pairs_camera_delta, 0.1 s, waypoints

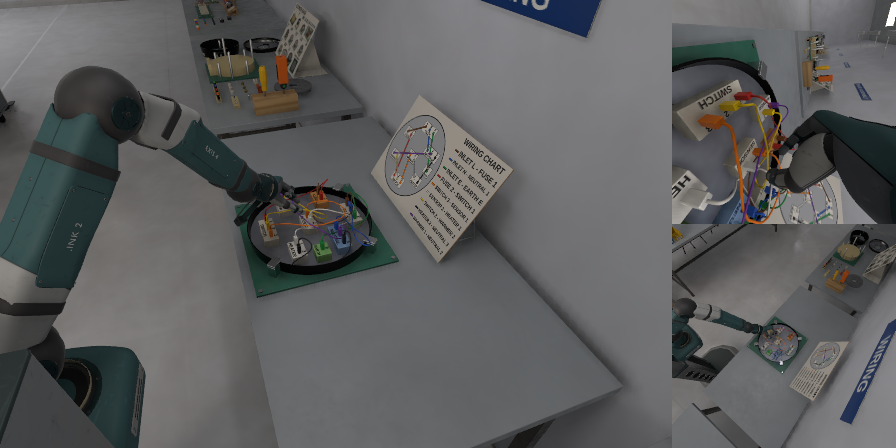R -103 -51 1064, 64 45 62, -25 -63 73, 14, tips 15 27 124, 15 68 125, 6 44 73. Base. Camera 766, 0 -76 -65

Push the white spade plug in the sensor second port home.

position x=-24 y=-14 z=-48 rotation rx=-0.7 ry=+1.3 rz=+0.6 grip=+1 thumb thumb_x=+0 thumb_y=-1 thumb_z=+0 index index_x=+0 index_y=+0 index_z=+0 middle middle_x=+0 middle_y=+0 middle_z=+1 | base forward=+0 left=+0 turn_left=+0.0
